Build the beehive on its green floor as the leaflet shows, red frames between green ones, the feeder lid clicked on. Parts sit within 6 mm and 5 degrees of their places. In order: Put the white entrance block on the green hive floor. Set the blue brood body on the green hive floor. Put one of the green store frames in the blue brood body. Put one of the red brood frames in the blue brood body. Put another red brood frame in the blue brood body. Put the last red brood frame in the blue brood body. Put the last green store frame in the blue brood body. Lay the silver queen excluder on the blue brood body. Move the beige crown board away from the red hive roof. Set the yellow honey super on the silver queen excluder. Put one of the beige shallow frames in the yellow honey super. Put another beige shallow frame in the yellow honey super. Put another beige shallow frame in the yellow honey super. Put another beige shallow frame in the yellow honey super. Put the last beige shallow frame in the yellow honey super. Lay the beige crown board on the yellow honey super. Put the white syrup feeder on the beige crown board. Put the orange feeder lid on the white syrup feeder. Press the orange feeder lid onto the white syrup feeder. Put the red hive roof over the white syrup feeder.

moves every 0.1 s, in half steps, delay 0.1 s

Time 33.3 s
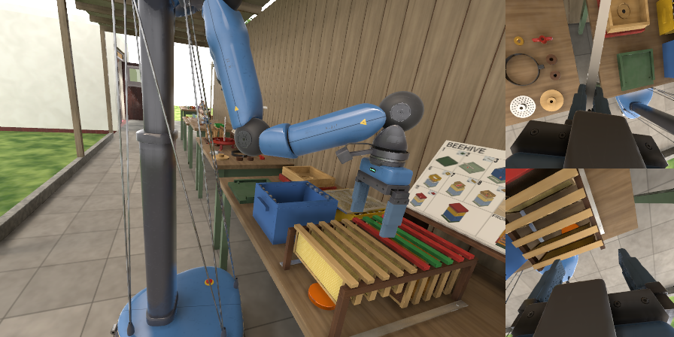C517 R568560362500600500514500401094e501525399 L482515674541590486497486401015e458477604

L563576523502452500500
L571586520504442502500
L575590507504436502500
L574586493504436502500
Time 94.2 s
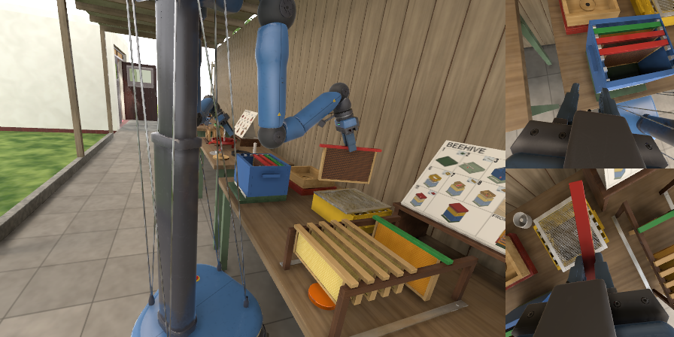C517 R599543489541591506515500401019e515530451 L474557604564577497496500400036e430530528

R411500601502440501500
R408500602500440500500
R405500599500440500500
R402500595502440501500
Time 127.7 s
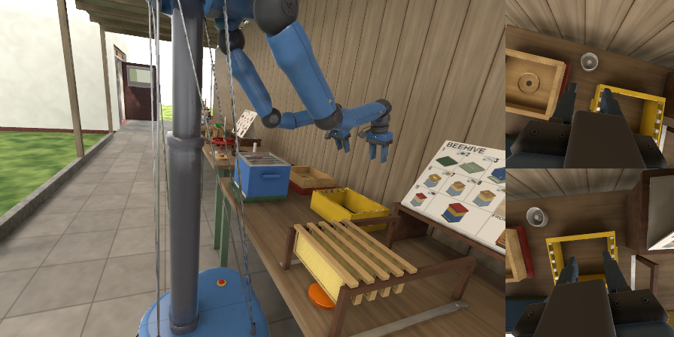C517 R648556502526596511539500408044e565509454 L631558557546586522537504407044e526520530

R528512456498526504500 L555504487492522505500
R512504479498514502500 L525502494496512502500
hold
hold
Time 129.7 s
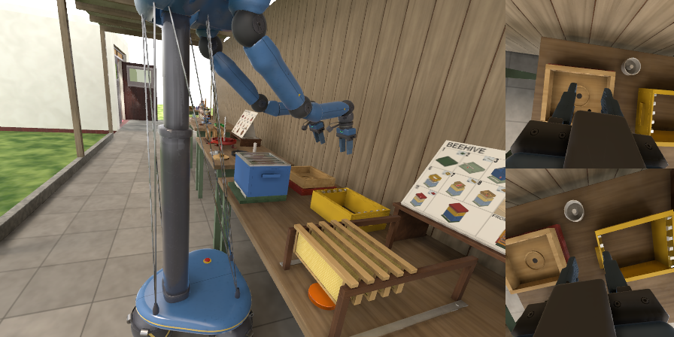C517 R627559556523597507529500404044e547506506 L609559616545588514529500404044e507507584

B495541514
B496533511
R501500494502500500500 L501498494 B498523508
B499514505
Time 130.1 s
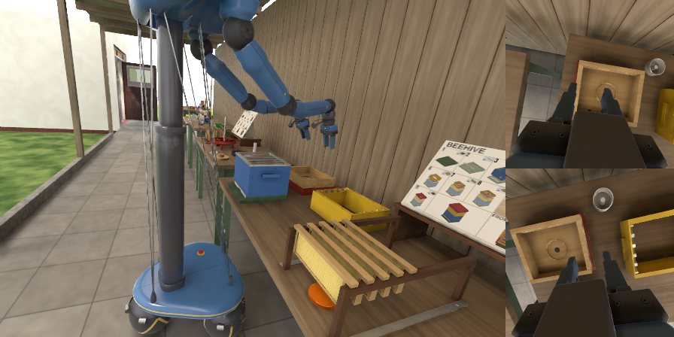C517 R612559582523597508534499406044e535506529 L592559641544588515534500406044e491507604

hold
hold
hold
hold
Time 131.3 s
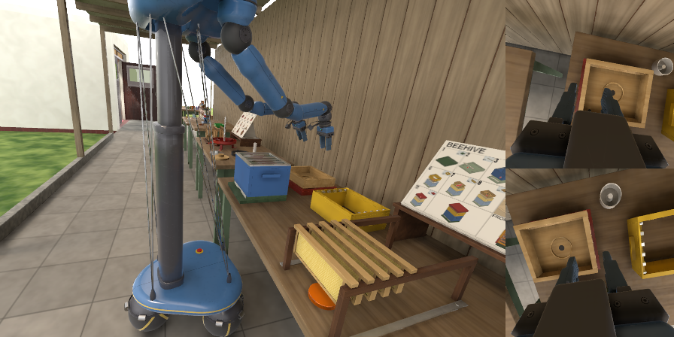C517 R612565583523597509534500406044e535512530 L591564642544588516534500406044e490514605

R500544502e500540500 L500546502e500540500
R498538500e500540500 L500538500e500540500
R500536498e500540500 L500536498e500540500
R500538498e500540500 L500538498e500540500
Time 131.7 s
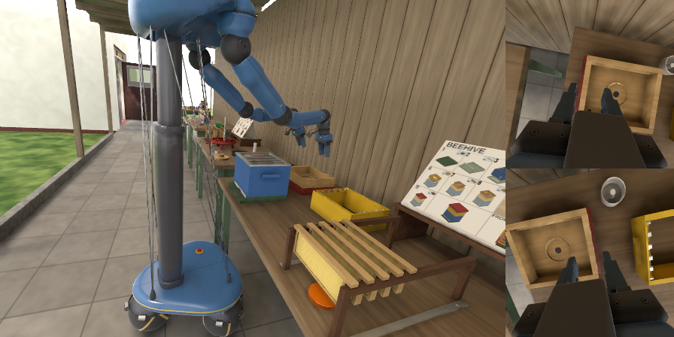C517 R611575584523597508534500406044e535521530 L591574643544588516534500406044e490522605

R500538500e500540500 L500538500e500540500
R500538502e500540500 L500538500e500540500
R498538501e500542500 L498538500e500542500
R498538500e500542500 L498538500e500542500
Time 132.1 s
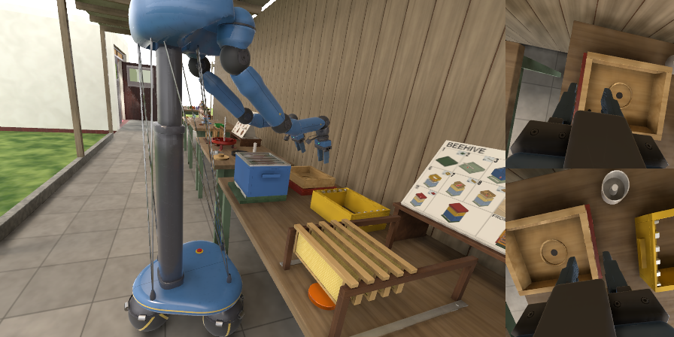C517 R612584583523597509534500406044e535530530 L591583642544588516534500406044e490531605

R500542498e500540500 L498542500e500540500
R500540498e500538500 L500540500e500540500
R500536500e500540500 L500538500e500540500
R500530500e500540500 L500530500e500540500
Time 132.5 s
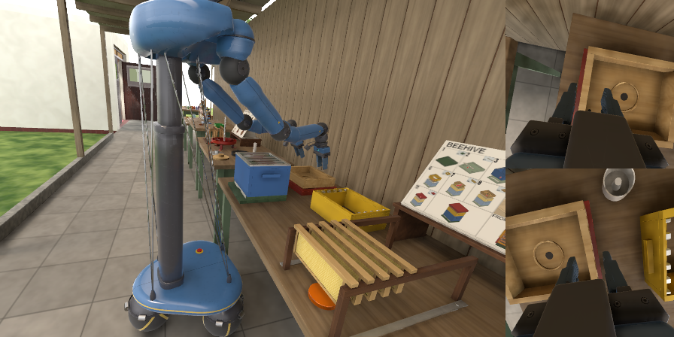C517 R612593583523597508534500406044e535539530 L591592642544588516534500406044e490540605

R500520500e500534500 L500518500e500534500
L500506500
hold
R498498500
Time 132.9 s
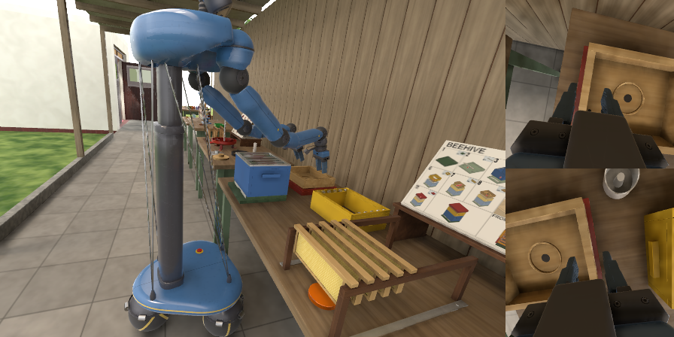C517 R612597583523597508534500406044e535544530 L591596642544588516534500406044e490545605

hold
hold
R499526504 L497524503
R499550506 L495548505
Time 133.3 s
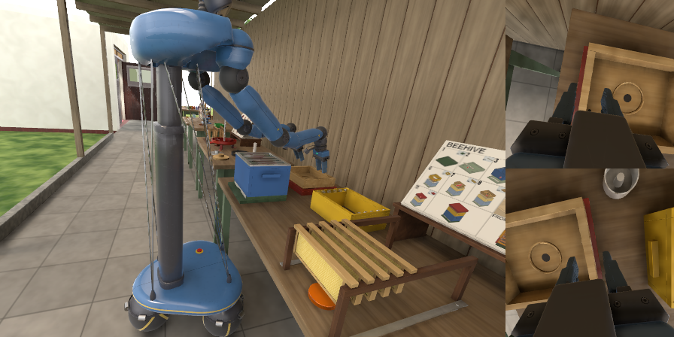C517 R612597584523597509534500406044e535543530 L591596642544588516534500406044e490545605

R499556506 L495558505
R499554504500498500500 L497556503
R498546501 L498546501
R498534500 L498534500
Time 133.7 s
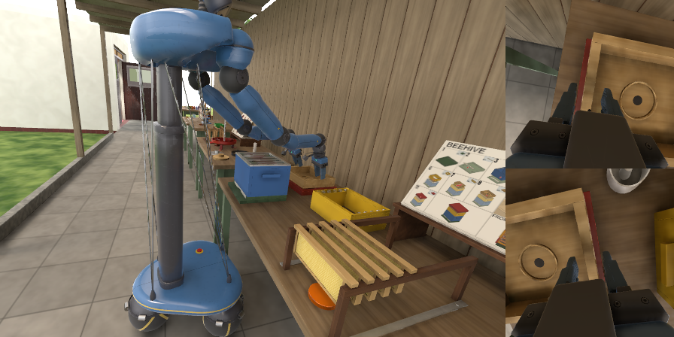C517 R611610585522597508535500406044e536541531 L590609644544589516534500406044e491544606

R498518500 L499518498
hold
hold
R500498500
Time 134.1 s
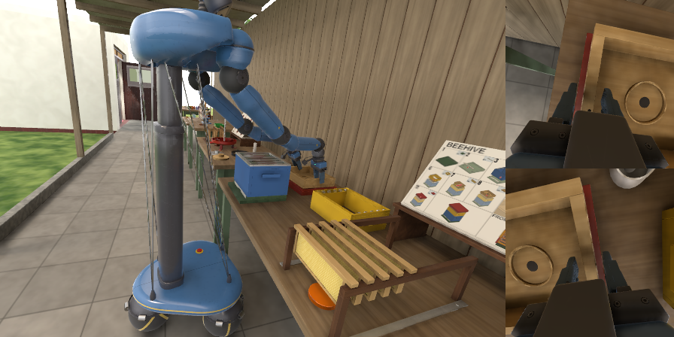C517 R611613585523597509535500406044e536541531 L590612643544588516534500406044e491543606

R500500500500500500460 L500500500500498500460
R500500500500500500460 L500500500500498500460
R500498500500500500460 L500498500500500500460
hold
R500498500500500500460
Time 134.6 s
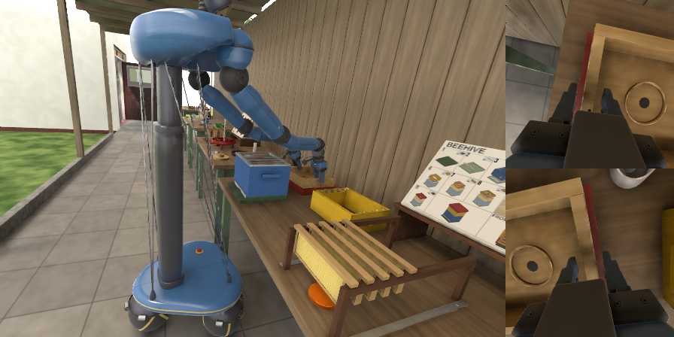C517 R611613585523597508535500406034e536541531 L590612643544588516535500406039e491543606

R500500500500500500473 L500500500500500500468
hold
hold
R500496500 L500496500
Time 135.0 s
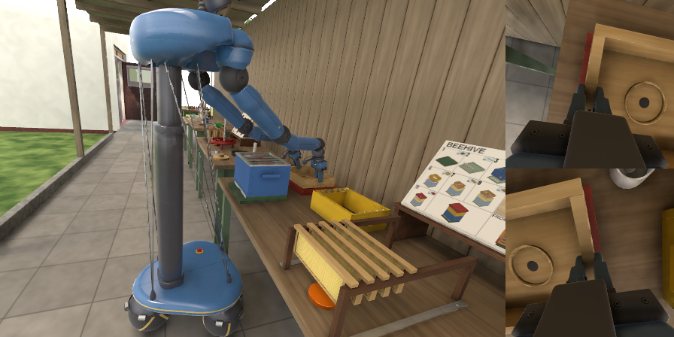C517 R611613585523597508535500406018e536541531 L590612643544588516535500406018e491543606

R500480500 L500480500
R499458498 L500458498
R495438488500504498500 L500438492500504500500
R488430476500506498500 L499430479500506500500
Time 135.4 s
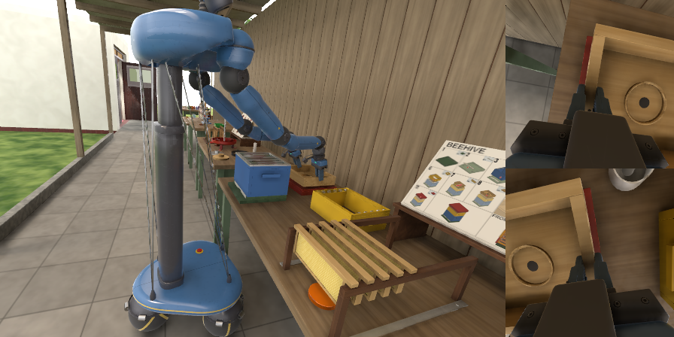C517 R611607584522597508535500406018e534544530 L590606643544589516534500406018e490545605

R481436452500510500500 L500436459500510500500
R477452430500512500500 L501452438500512500500
R474468417500514500500 L500468426500514500500
R473478413500514500500 L500476419500514500500
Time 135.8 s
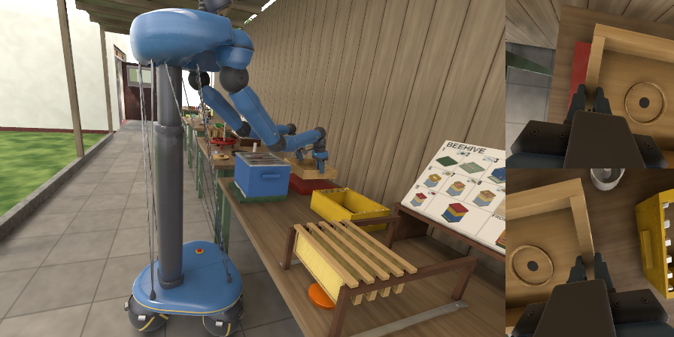C517 R607595572523597507527500404018e528554521 L591594633545588513527500404018e488549600

R473484411500512500500 L499484417500512500500
R474490415500510500500 L496490418500510500500
R479496429498508500500 L495496431498508500500
R485498445498506500500 L497498448500506498500
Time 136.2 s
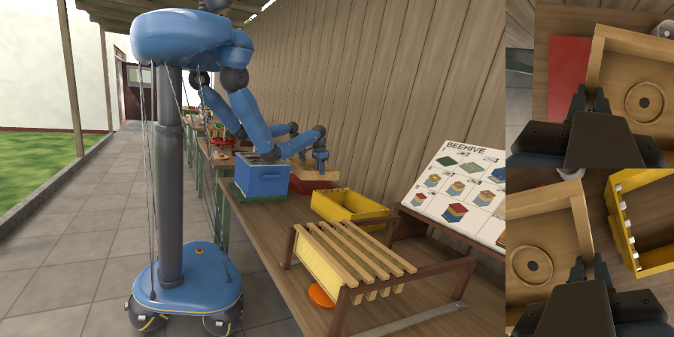C517 R601593554524597505519500402018e521562511 L590592615545589509519500402018e486552593

R491500469 L499500471
L500498492500502500500
hold
R500498502500500500500
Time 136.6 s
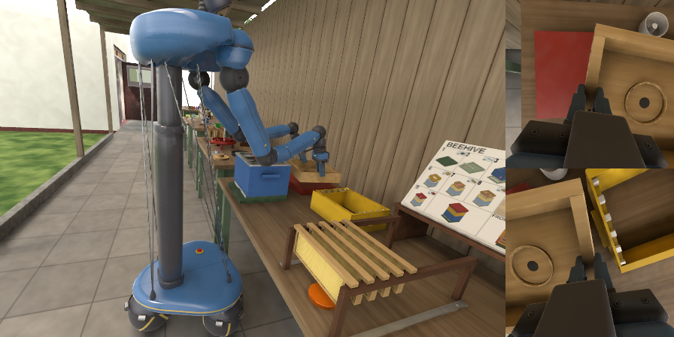C517 R600593548524597504517500401018e520563509 L590592610546589508517500401018e486553591

R498496500
R498486500e500488500 L498486500e498490500
R498472500e500472500 L498470500e498474500
R500458500e502460500 L498456500e500462500
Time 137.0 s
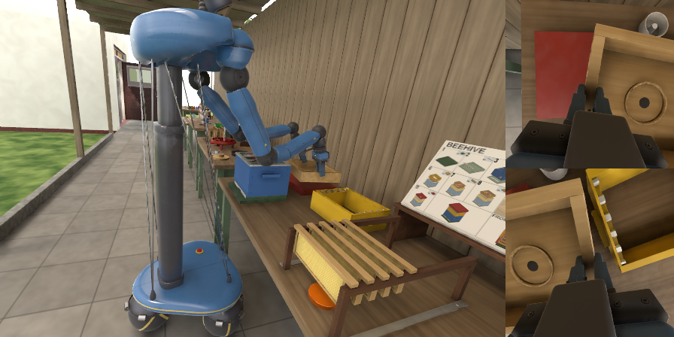C517 R600592548524597504517500401018e520562509 L590591610546589508517500401018e486552591

R498452500e502458500 L498452500e500460500
R498454500e502458500 L498454500e500460500
R498464500e498460500 L498464500e498462500
R500482500e498476500 L500482500e498478500
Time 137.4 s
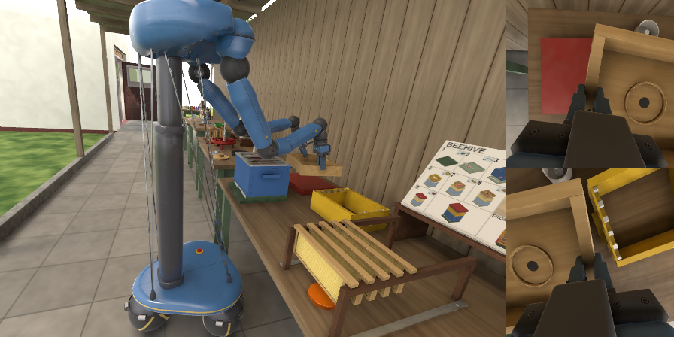C517 R600582548524597504517500401018e520553510 L590581610546589508517500401018e486543592

hold
hold
hold
hold
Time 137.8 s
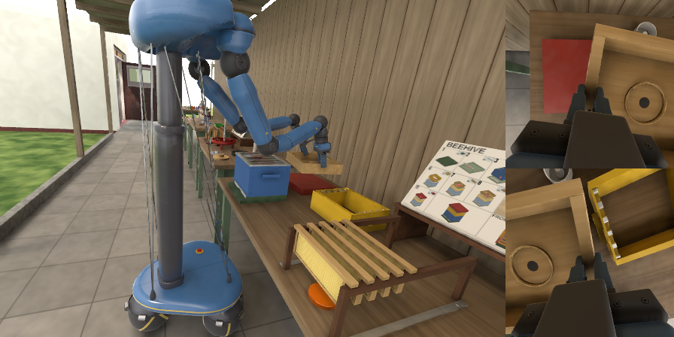C517 R600580548524597504517500401018e520550509 L590579610546589508517500401018e486540592

hold
B498497492
B495490475
B492484459
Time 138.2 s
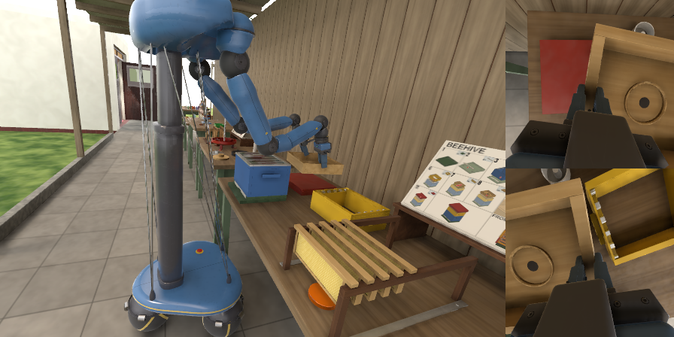C517 R600580545524597503515500401018e520550508 L592579607546589507515500401018e486540591

R501498488 L501494488 B491481451
B491481454
B493486465
B497494483
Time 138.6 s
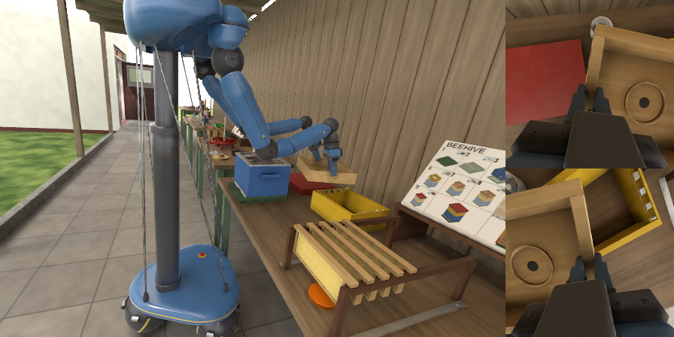C517 R602581508524597501500501400018e516551485 L603579570546589501500501400018e496540571

B503497490
B512494481
B519488465
B523484456
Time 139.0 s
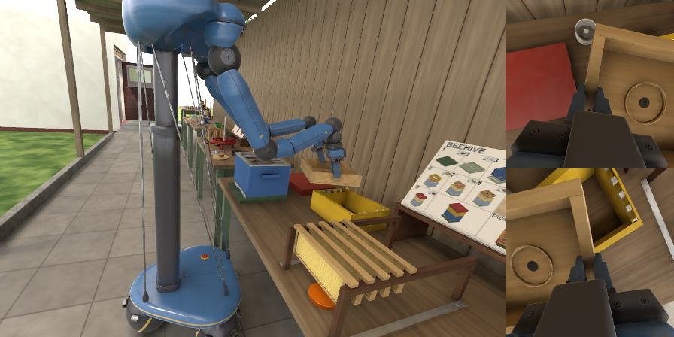C517 R604579503525597498496499400018e517550481 L607579565547588497496499400018e500540569

B522482455
B518484462
B511490476
hold
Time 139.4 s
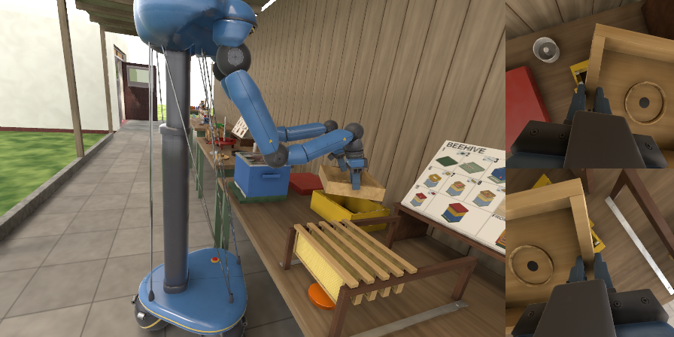C517 R614581474523597497483501401018e524550467 L626580536545589493483501401018e518540556

hold
hold
hold
hold
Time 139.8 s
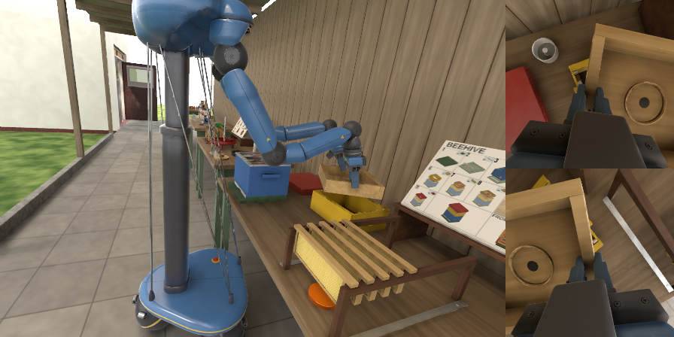C517 R612579476524597495483500401018e524550466 L624579538546588492483500401018e520540555

hold
hold
hold
hold
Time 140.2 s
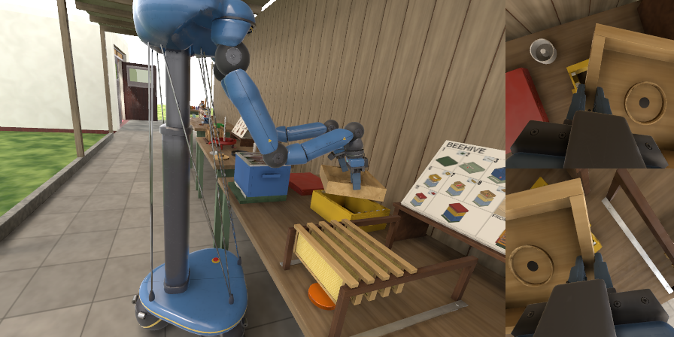C517 R613580475524597496483500402018e524551466 L625579536546589492483500402018e520540554

hold
R478510478 L478510480
R454524458 L456522458
R433528448500504500500 L441526445500504500500
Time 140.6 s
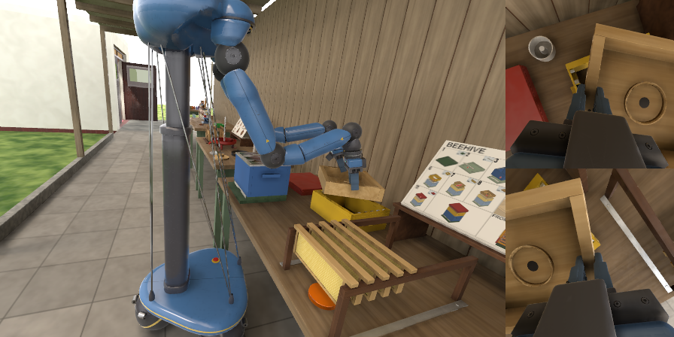C517 R610582472524597496483500402018e522552465 L621581534546589492483500402018e518542554

R421524447500508500500 L436522444500508500500
R413522452500510500500 L435522446500512500500
R410518458498514500500 L439520452498514500500
R408516466498518500500 L447518455498518500500
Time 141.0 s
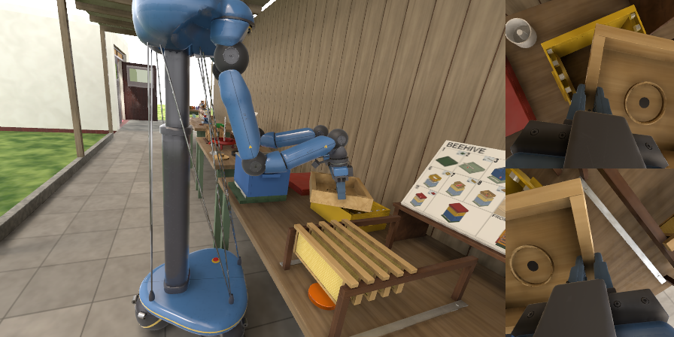C517 R590588460524597494475500403018e501560460 L606587520545588488475500403018e505550551

R405514469500522502500 L451514454500522500500
R403510475500524502500 L451510454500526500500
R400506481500526500500 L454506458500528500500
R399506489500530500500 L456506460500530500500
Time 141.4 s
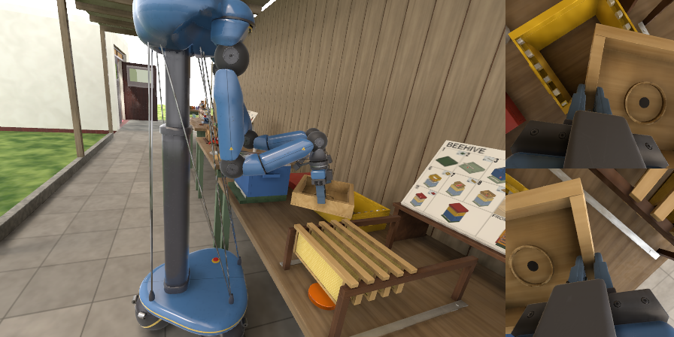C517 R568591454522597490457500410018e480563459 L596590510542589480457500410018e498554550

R401504495498532500500 L460504462500532500500
R404504503498532500500 L462504463500532500500
R406506509500534500500 L466504463500534500500
R413508514500534502500 L469508465500534500500
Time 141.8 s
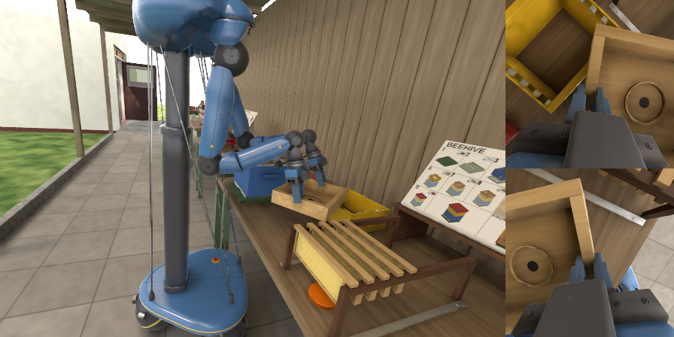C517 R547592455519597484435500424018e460561457 L588591502536588470435500424018e494555550

R417510520500532502500 L471510467500534500500
R422514525500532500500 L471512469500534500500
R426518529500534500500 L473518470500534500500
R433528532500532502500 L473528472500534502500
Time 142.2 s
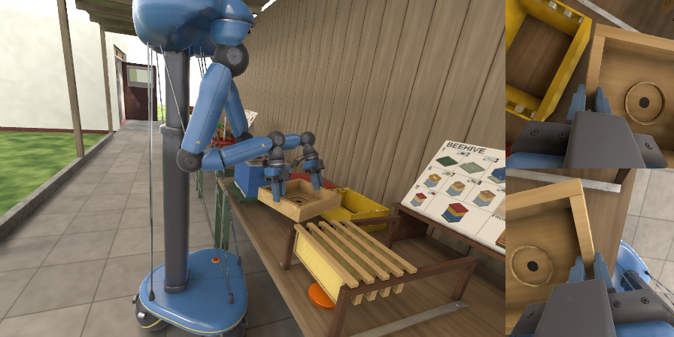C517 R531595459515597480419500441018e449557451 L582594495528588462419500441018e494555550

R439540536500532502500 L475540474500534502500
R449560533500528500500 L478558478500530500500
R461576530500524500500 L482574484500524500500
R474574521500514500500 L489572491500516500500
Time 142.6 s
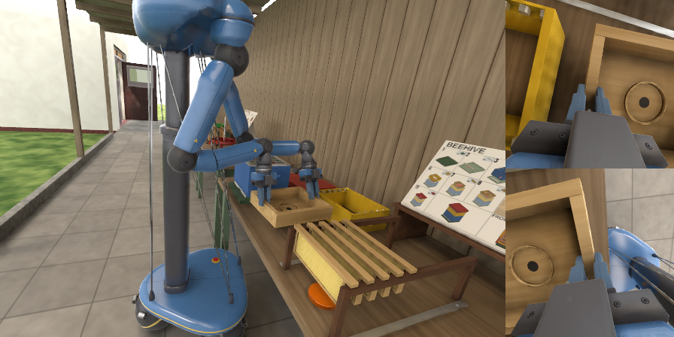C517 R518608467509597477407500463018e446554437 L576608489517588456407500463018e494555549

R489560511500506500500 L496558498
R496534504 L500532502
hold
hold
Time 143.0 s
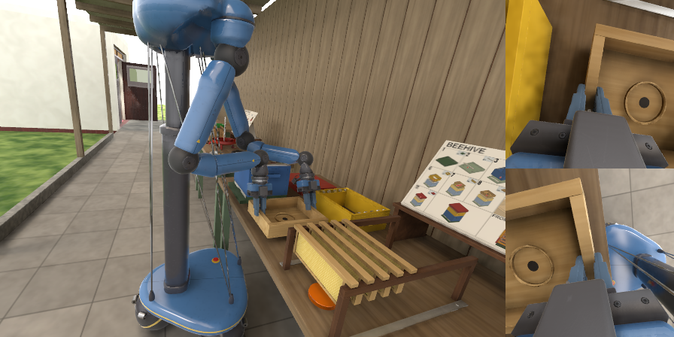C517 R517617469509597477406500466018e447554435 L576616489516588456406500466018e494555549

hold
R498514496 L500512498
R498528496 L502526496
R500526496 L502524498502502500500
R500516498500500500500 L502514500
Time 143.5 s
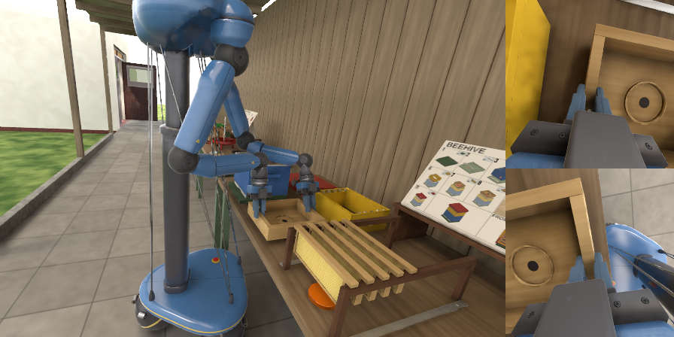C517 R516621468508597477406500466018e446554436 L575620488516588456406500466018e495554548

R498510500 L500510502
R498508500 L500506502500500500500
R500504500 L502502502
hold
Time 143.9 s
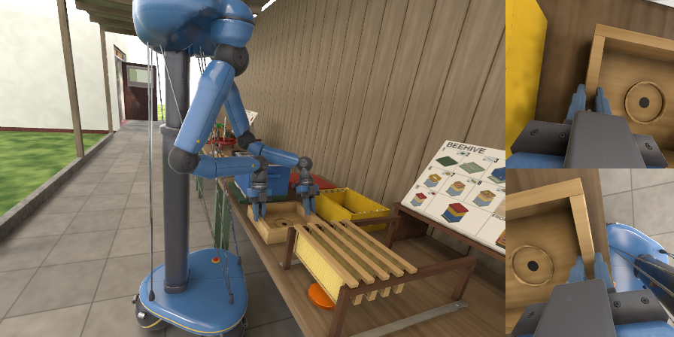C517 R516623468508597478406500466018e447554436 L575622488515588456406500466018e496554548

hold
L500498500
hold
hold
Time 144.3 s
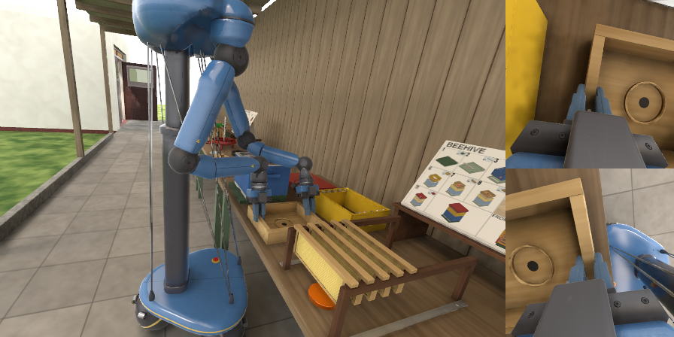C517 R516623468508597478406500466018e446554436 L575622488516588456406500466018e496554548

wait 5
R500502500500500500518 L500500500500500500518
hold
hold
hold
hold
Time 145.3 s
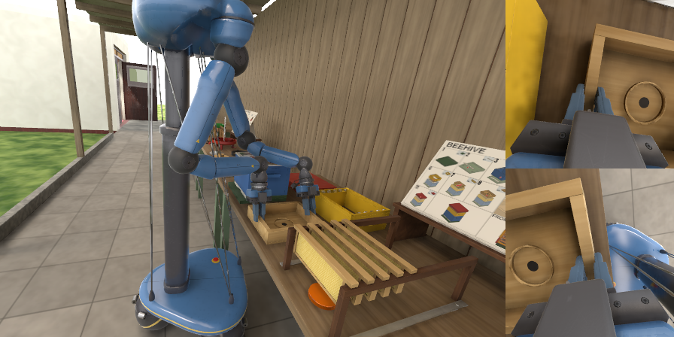C517 R516623468508597478406500466022e447554436 L575622488516588456406500466035e496554548

hold
R500492500 L498492500
R500462500 L500464500
R506434499498498500500 L504440502500498500500
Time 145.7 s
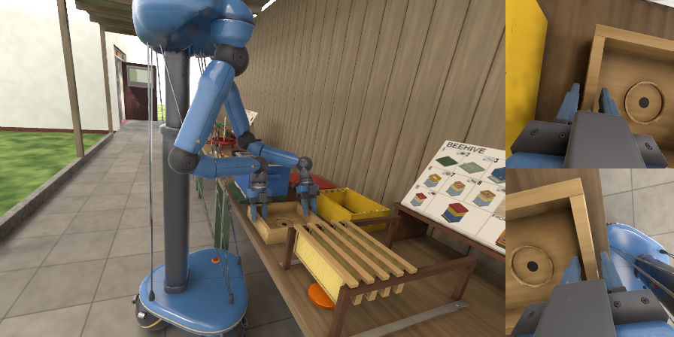C517 R516623468508597478406500466036e446554436 L575621488516588456406500466036e495554548

R526420500496486500500 L509436505502488502500
R552420501496474498500 L511444511502474504500
R583430504494460497500 L520448520500462504500
R607444506491450495500 L529450529500452504500
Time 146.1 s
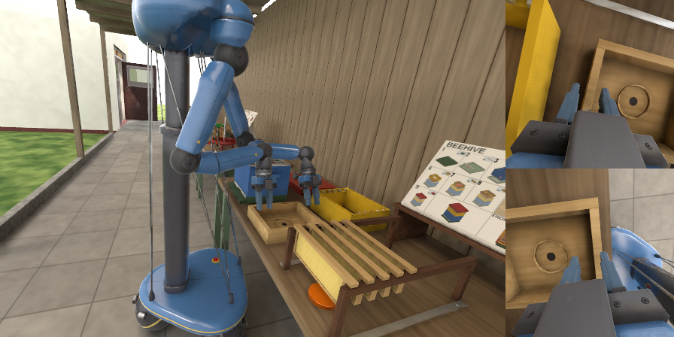C517 R522607468511597477410500457036e448555439 L577608489519589459410499457036e494555549

R621456509491448493500 L535456535502448502500
R623466508493448493500 L536464539502448502500
R625472508495448492500 L538470541500450502500
R625478508495448492500 L540474544500450500500
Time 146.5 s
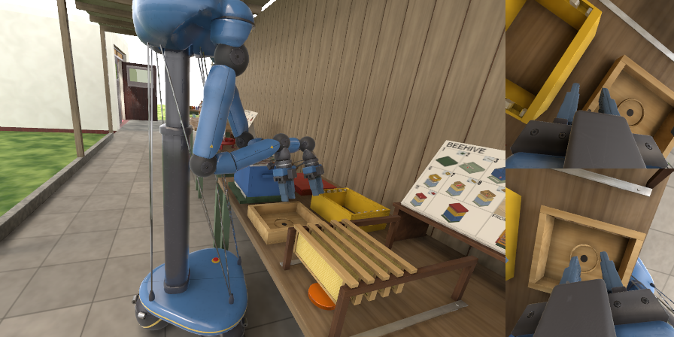C517 R548596470525595479433501426036e462561451 L584599497531590469433498426036e494555549

R626484510495450492500 L541480546500452500500
R628488512497452492500 L543482548500452500500
R628492512497454492500 L543486550502454500500
R626496512497454492500 L543492552502456500500
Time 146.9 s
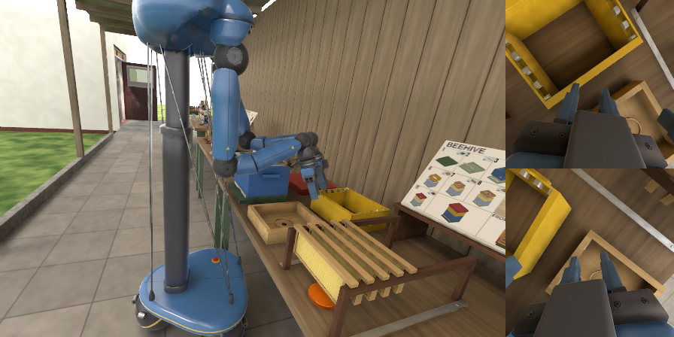C517 R580592472537592489470501405036e487563460 L594593509541590484469498405036e499553549

R626500514499456492500 L545494552500456498500
R624502514501456494500 L543498554502456498500
R624504514501458494500 L543500556502458498500
R624506514501460494500 L545502556502458498500
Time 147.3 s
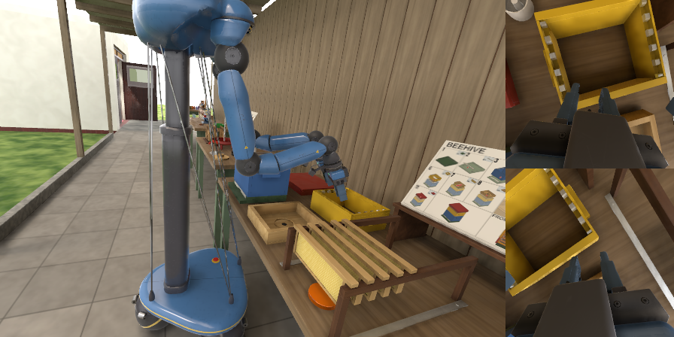C517 R608592474543590502503500400036e508558462 L604593521544590500502499400036e505550549

R620510515501460494500 L545506556502460498500
R612512514501464494500 L543508554504464498500
R589510512502472496500 L534506545504472498500
R561508508502482498500 L523504532502480498500
